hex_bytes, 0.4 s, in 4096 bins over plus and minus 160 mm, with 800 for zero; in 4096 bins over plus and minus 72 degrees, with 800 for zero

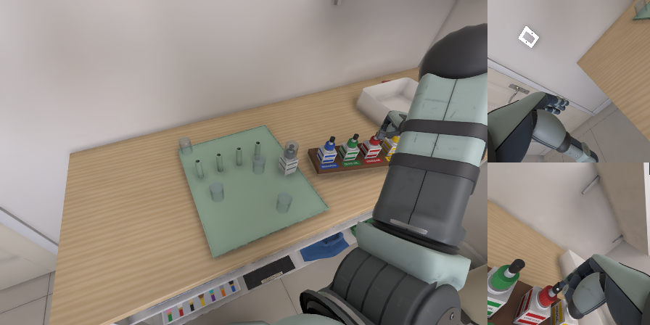R 431 467 543, -1 93 36, 22 -35 91, 0, tips 17 37 67, 14 42 105, 5 36 63, -8 33 56. L -494 397 85, 0 100 0, 54 0 -84, 81, tips 13 10 103, 18 -89 104, 3 -89 105, -11 -90 102. Base. Head -33 48. Camera 600, 0 75 66, 100 0 0

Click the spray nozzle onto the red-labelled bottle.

80D7F480D800800800FFF8008008008047EB7FC800800800800800800800800800800800800000800800800800800800800800800800800800800800800800800
